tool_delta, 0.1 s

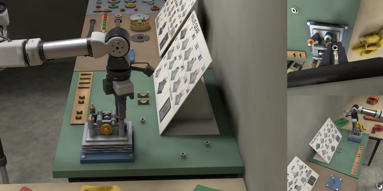R -74 748 1155, 0 100 0, 35 0 -94, 13. Base. Camera 890, -1 51 86, 100 1 0

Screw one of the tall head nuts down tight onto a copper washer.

R500500501500500559487 B500500500
